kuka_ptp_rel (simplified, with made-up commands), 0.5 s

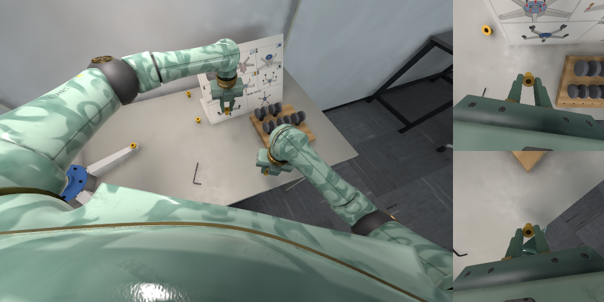R joints 28 22 -51 116 90 -143 117, 336 -102 81, 0 0 -100, -1 -100 0, 23. L joints 79 17 -85 69 107 -101 -77, 546 94 151, 0 -1 -100, 33 -94 1, 23. Torso joints 380. Base. Camera 115 12 616, 45 9 -89, 19 -98 0

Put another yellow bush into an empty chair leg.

R: PTP_REL {A1 0.04, A2 -0.05, A3 -0.10, A4 0.01, A5 0.04, A6 -0.09, A7 0.16}
R: GRIP(0.3)
L: PTP_REL {A1 -0.01, A2 0.13, A3 0.00, A4 0.17, A5 0.00, A6 0.04, A7 0.01}
L: GRIP(0.3)
SET_base({forward -5.0, left 14.8, turn_left 4.40})
